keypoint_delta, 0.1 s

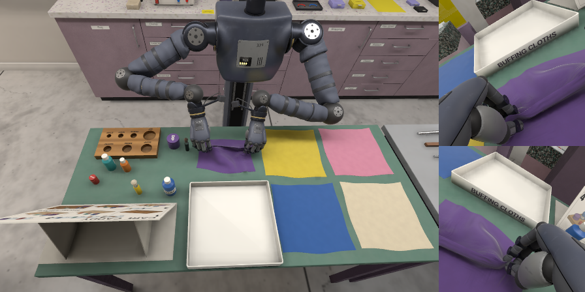R -22 774 569, 19 98 -2, 6 -3 -100, 0, tips 13 45 122, 21 56 126, 3 55 125, -12 49 119, -28 51 109. L 138 807 577, -18 98 -8, -6 7 100, 0, tips 16 -36 125, 20 -50 126, 5 -46 125, -13 -47 122, -28 -49 109. Base. Camera 826, 2 80 59, 100 -3 0

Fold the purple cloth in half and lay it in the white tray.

R500498499t507529483i499479490m502490495r500500500l500500500 L500490498500500502500500502t501478492i500512495m500505497r500500500l500500500 B500500500
